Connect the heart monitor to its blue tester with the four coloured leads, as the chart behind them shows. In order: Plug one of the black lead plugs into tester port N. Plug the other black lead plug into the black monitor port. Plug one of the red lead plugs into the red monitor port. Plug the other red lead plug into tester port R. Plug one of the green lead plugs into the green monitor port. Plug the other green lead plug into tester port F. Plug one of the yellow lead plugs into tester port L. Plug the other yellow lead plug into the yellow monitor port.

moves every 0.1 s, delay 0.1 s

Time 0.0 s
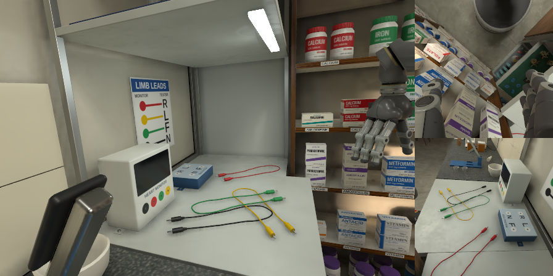C511 R634553417500600500405500470152t500408676i530590678m500590678r470590678e632503320

hold
Ri500503499r500503499
Ri500513494r500513494
Ri500520490r500520490
Ri500528483r500528483
Ri500522485r500522485
Ri500512490r500512490
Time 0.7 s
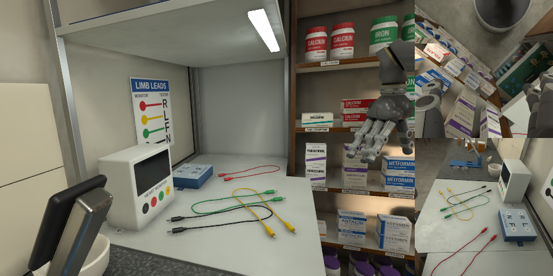C511 R634553417500600500405500470152t500407676i530615665m500590678r470615665e632503320

Ri500506494r500506494
Ri500504496r500504496
Rt500501500i500505495m500499500r500505495
R494500498500498501500t500509500m500491500
R485501496500495501500t500512500m500488500
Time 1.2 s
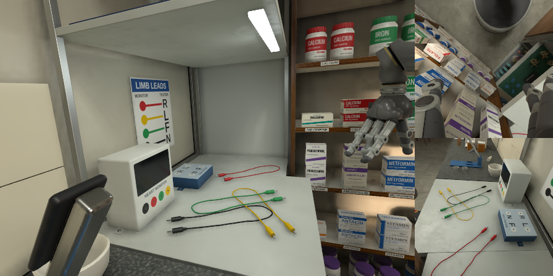C511 R634553417500600500405500469152t500408676i530620661m500589678r470620661e632503320

R473502493499491502500t500511500m500489500
R463503490499487504500t500509499m500490499
R454504488499483505500t500508499m500490499
R448504486499481505500t500507499m500489499
R444505485499480505500t500506500m500488500
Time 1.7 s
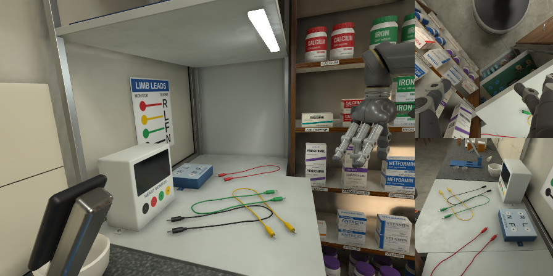C511 R615554412494600498415494447123t500424676i530619662m500570678r470619662e630502317

R443505485500480506500t500507500m500487500
R444505485500481507500t500508500m500487500
R444505485500481507500t500509500m500488500
R444505486501480507500t500509500m500487497
R444504485501480507500t500509500m500488492
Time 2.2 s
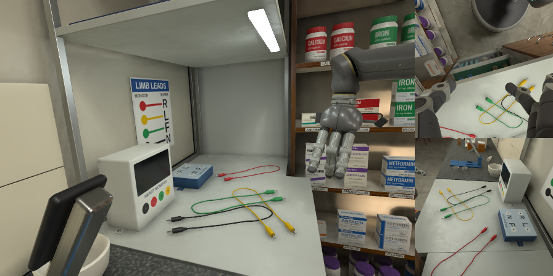C511 R583557403485599494442486419095t500434676i530619662m500552678r470619662e627502315

R444504485502480507500t500509500m500487487
R444505485503481508500t500510500m500487486
R444505485503481508500t500510500m500489490
R444505486503481508500t500510499m500490495
R444505486503481508500t500512492m500491498
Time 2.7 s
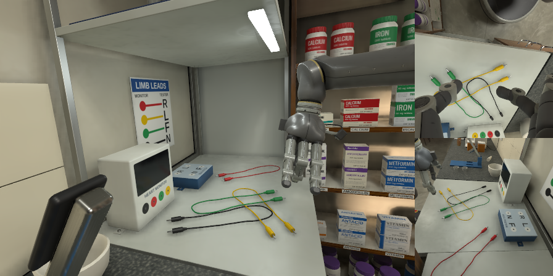C511 R551560394475596490479484403062t500447676i530619662m500531661r470619662e622503318

R445505485504481508500t500512487m500494499
R448504487504483508500t500512484m500496500
R453504488504485508500t500511488m500498500
R462503491503488507500t500509493e495506515
R472501493502491505500t500507498e499505515
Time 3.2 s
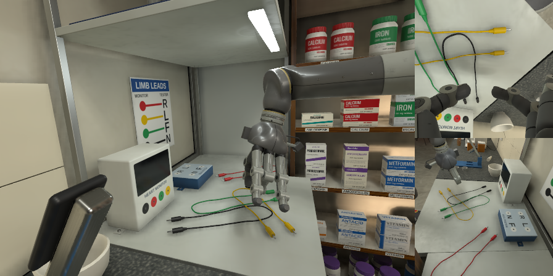C511 R522563385467593486514490401035t500466659i530619662m500524660r470619662e615506325

R485501498502495503500t500506500e500503509
R495500499501498502500t500505501
R500499500t500504500i500505495m500498499
Rt500505498i500503498m500493497r500503498
Rt500501499i500505495m500498499r500505495
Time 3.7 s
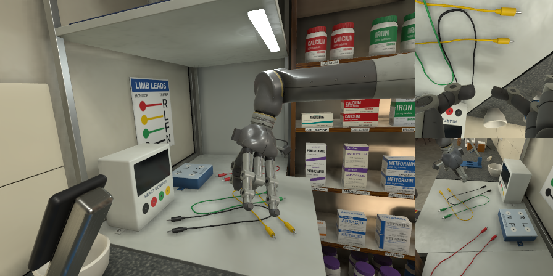C511 R516563384464592485521493403026t500473658i530619662m500523660r470619662e615507329

Rt500501500i500505496m500502501r500505496
R500501501i500504496r500504496
Rt500500501i500502498r500502498e500494500
Re501490499
R501500499e501488499
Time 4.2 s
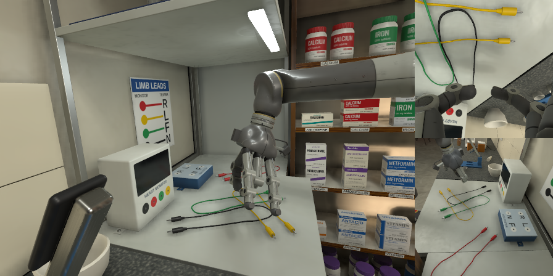C511 R516563384464592485521493403025t500474658i530624657m500523660r470624657e615506329

Re501488500
Re501486500
Re501484500
Re501482501
Re500481501
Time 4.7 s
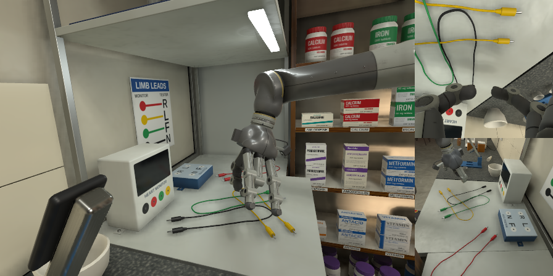C511 R516563384464592485521493403025t500474658i530624657m500523660r470624657e615499329

Re500481501
Re500481502
Re500481502
Re500481502
Re499481503
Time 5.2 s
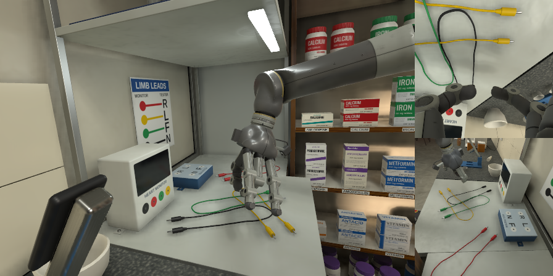C511 R516563384464592485521493403025t500474658i530624657m500523660r470625657e615488330

Re499481504
Re499481504
Re499481504
Re499482504
Re499484504
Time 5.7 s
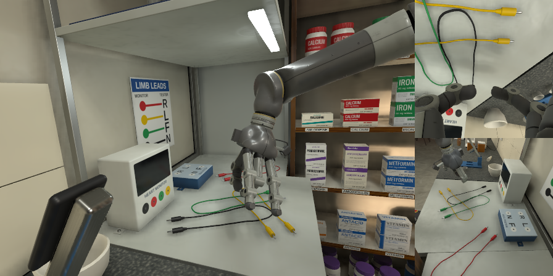C511 R516563384464592485521492403025t500474658i530624657m500523660r470625657e615478332

Re499487503
R500499500e499489503
Re499491502
hold
R500499500e500496501
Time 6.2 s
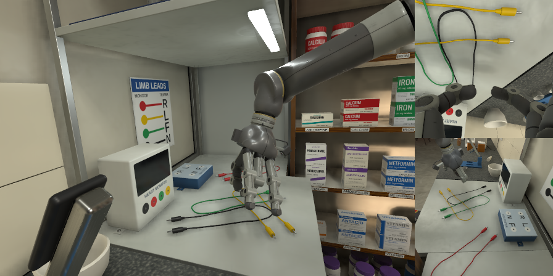C511 R516563384464592485521492403025t500474658i530624657m500523660r470625657e614471334

hold
hold
hold
hold
B502500500
B511500500
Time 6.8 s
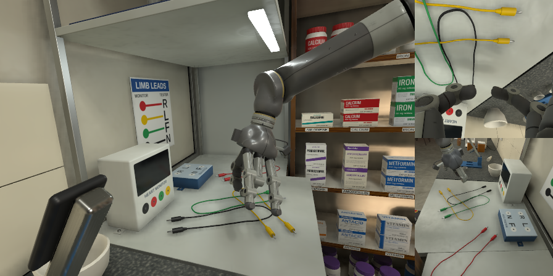C511 R516563384464592485521493403025t500474658i530624657m500523660r470625657e614470335

B526500500
B538500500
B541500500
B534500500
B518500500
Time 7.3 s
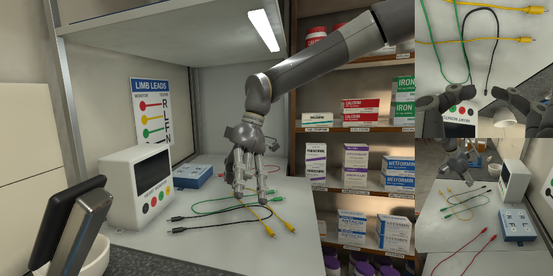C511 R511563399464592485521493403025t500474658i530624657m500523660r470625657e609470349

hold
hold
hold
hold
hold
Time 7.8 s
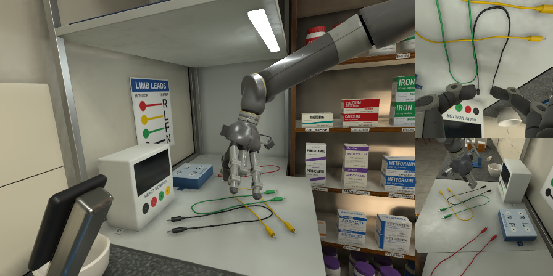C511 R510563402464592485521493403025t500474658i530624657m500523660r470625657e608470353

hold
hold
R499500500
R492503499500500501500
R483506497499500502500
R474510496499500502500
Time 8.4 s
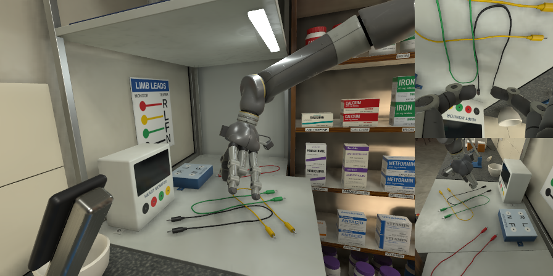C511 R509563402463592485521493403025t500474658i530624657m500523660r470625657e607470354

R466512495499501503500
R458515494499501505500
R454517493498501505500
R457515494498501505500
R463513495499501505500
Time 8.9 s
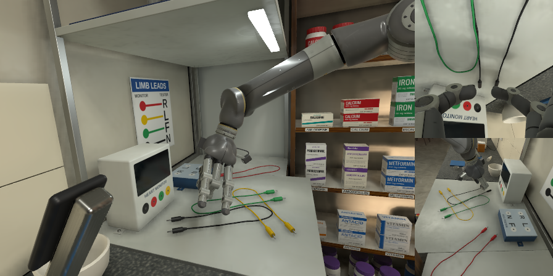C511 R488571399458589483521491403025t500474658i530624657m500523660r470625657e597478362

R472509496
R480507497500500503500
R489504498
hold
hold
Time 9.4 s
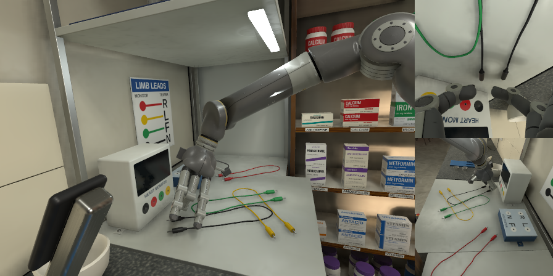C511 R474576397453586482521490403025t500474658i530624657m500523660r470625657e590484367

hold
R500505500
R500511499
R500516499
R500517500
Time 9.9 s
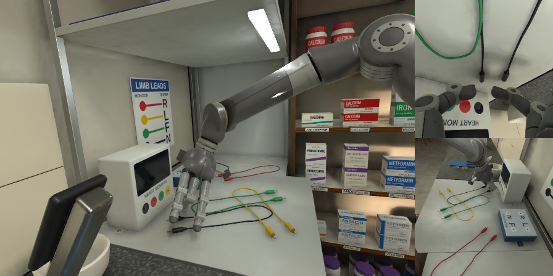C511 R474578397453586482521491403025t500474658i530624657m500523660r470625657e590485368

R500516500
R500513500
R501510499
R501506500
R500503500
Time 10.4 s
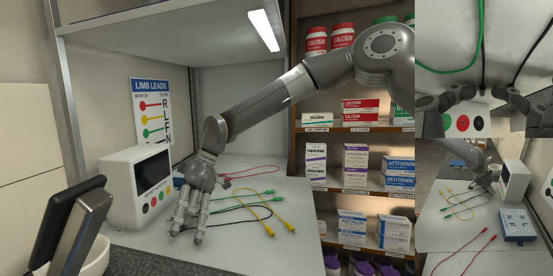C511 R474586397453586482521491403025t500475658i530624657m500523660r470625657e588487370

hold
Rt500499501
hold
Rt500504501m500496500
Rm500495500
Rt500504501m500495500
Rt500503501m500495500
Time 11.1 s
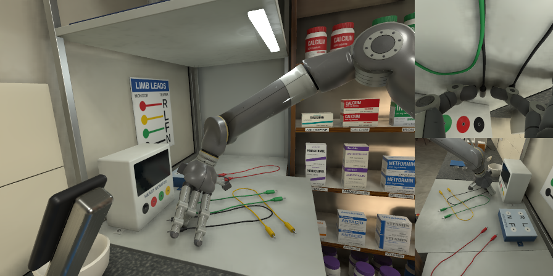C511 R474586397453586482521491403020t500477657i530624657m500521660r470625657e588487370

Rt500503501m500495500
Rm500495500
Rt500503500m500495500
Rt500503500m500495500
Rt500504500m500495500
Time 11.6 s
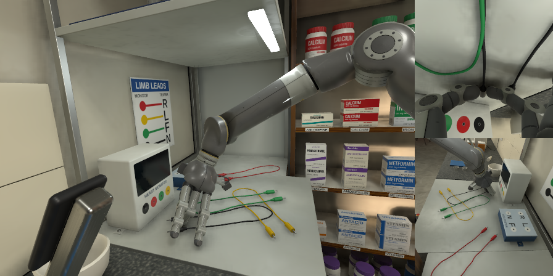C511 R474586397453586482521491403009t500481658i530624657m500514660r470625657e588487370

Rt500499500m500499499
Rt500501499i500498502m500495497r500498502
Rt500503499i500496504m500494497r500496504
Ri500495504r500495504
Ri500495504r500495504
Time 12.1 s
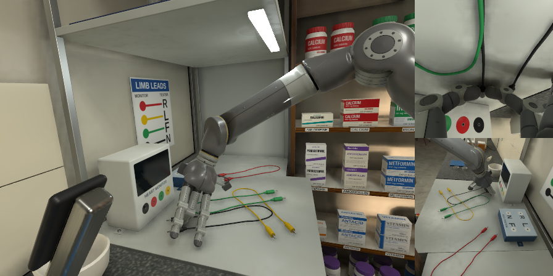C511 R474587397453586482521491403006t500482657i530623658m500511660r470623658e588487370

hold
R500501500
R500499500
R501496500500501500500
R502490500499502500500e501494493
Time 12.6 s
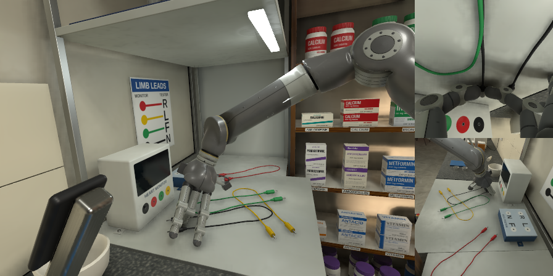C511 R474586397453586482520490403006t500482658i530620661m500511660r470619662e588487370

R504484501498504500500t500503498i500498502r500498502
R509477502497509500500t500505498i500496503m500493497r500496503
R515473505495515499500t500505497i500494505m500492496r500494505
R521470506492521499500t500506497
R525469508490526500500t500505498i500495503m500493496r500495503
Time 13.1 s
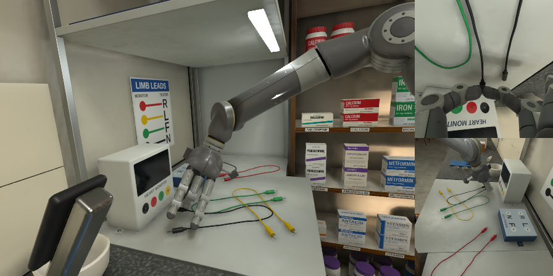C511 R479575398450585485501484401000t500485657i530615665m500506658r470615665e593481364

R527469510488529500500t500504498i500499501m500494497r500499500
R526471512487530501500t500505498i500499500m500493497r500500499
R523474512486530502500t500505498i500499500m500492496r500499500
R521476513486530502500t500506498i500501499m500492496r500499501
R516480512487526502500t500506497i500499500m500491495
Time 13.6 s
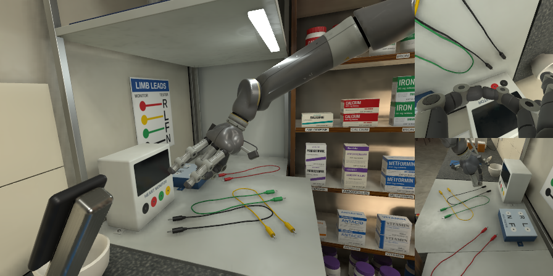C511 R493558405443582496449460423000t500487656i530611668m500505658r470611667e604470351

R508490507493514502500t500505498i500493504m500492496r500494504
Rt500501500i500492505m500498500r500492505
Rt500499500i500492505m500500501r500492505
Ri500498502r500497502
R498502499501498500500t500499500i500501499m500502500r500502499
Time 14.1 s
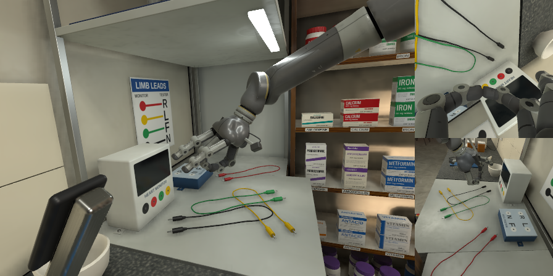C511 R496555407440580499438453438000t500486657i530604672m500506659r470604672e607467346

R495505498503494499500t500494500i500510493m500509500r500511493
R490509496506488498500t500489501i500516489m500516501r500516489
R486513494508483498500t500489501i500516489m500516501r500516489
R483517492510479498500t500492500i500511492r500512490
R479520491512475498500t500496500i500507494r500507494
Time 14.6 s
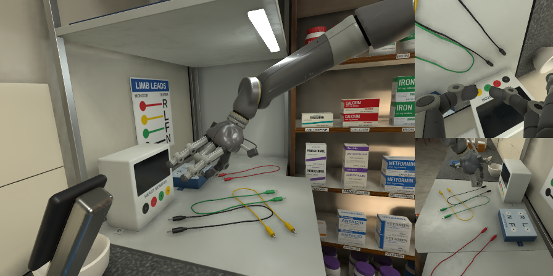C511 R491559405443582495452462421022t500476658i530620661m500521660r470620661e604469350

R477522489513473499500
R477522490512472499500t500500501m500500499
R479520490511473499500
R482518492510477500500t500501500
R485514493507482501500m500500501
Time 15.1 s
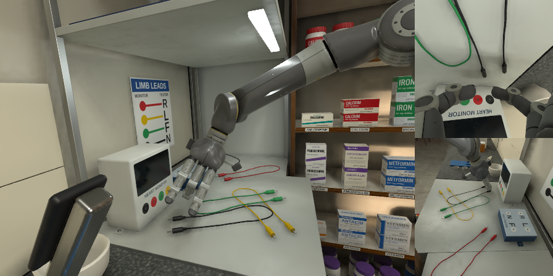C511 R479571399450586486499483401026t500474658i530625657m500524660r470625657e595478362

R489510495505486501500m500500501
R493507497503491501500
hold
R500500500500500500500
R501499500
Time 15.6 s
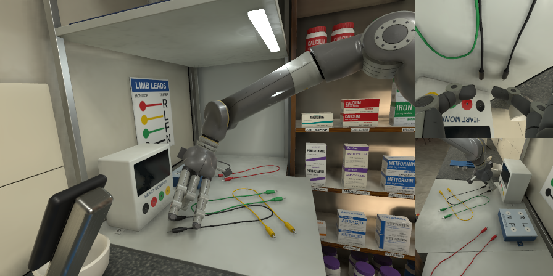C511 R475576397452586483518490402026t500474658i530625657m500524660r470625657e591483367

hold
R500502500
R500507500
R500513500
R500517499
R500518499
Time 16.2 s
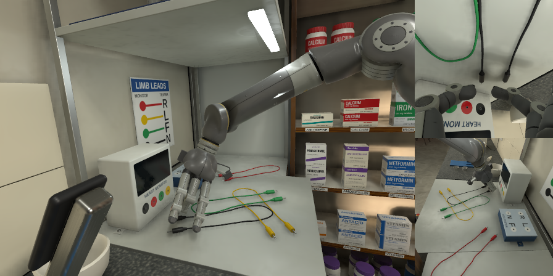C511 R475579397452586483517490402026t500474658i530625657m500524660r470625657e590484368

R500515500
R500511501
R500508500
hold
R500502499
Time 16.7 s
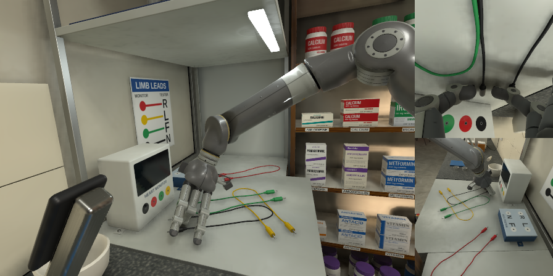C511 R474586397452586483517490402026t500475658i530625657m500524660r470625657e589487370

hold
Rt500499501
hold
Rt500504501m500495500
hold
Rm500495500
Rt500503500m500495499
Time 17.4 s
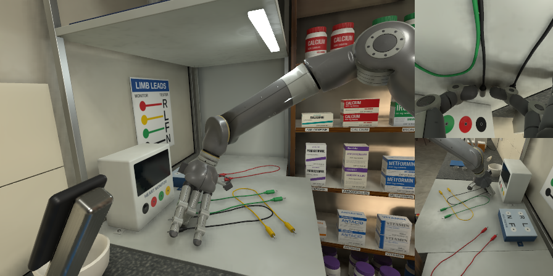C511 R474586397452586483517491402019t500478658i530625657m500520660r470625657e589487370

Rt500503500m500495499
Rm500495500
R501501500t500503500m500495500
Rt500503500m500495500
Rt500504500m500495500
